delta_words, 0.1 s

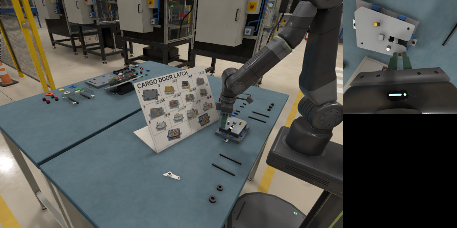R 253 494 737, 0 100 0, -26 0 -97, 14. Base. Camera 553, 1 52 86, 100 -2 0

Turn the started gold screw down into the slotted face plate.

R right 0 tipaway 0 close 14 B500500500
